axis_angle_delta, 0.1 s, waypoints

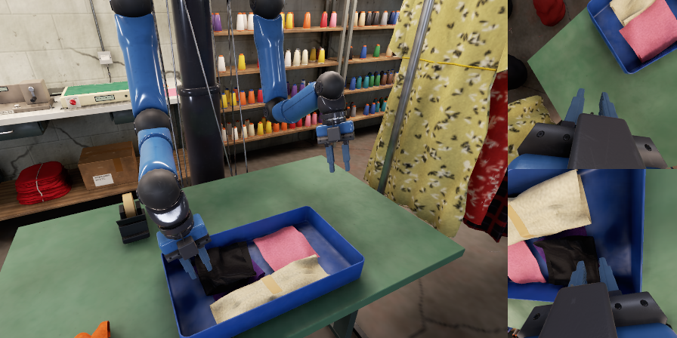R 610 -219 48, 6 22 -97, 0 -98 -22, 27. L 539 215 168, 38 0 -93, -66 -71 -27, 30. Base. Camera 1064 -289 548, -79 36 -49, 42 91 -1

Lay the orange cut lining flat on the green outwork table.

right position: -0.2 -0.4 0.3; rotation: -1.00 0.02 0.00 2.0; gripper: 2.6
left position: 0.0 0.0 0.0
base: 0.1 0.0 0.0
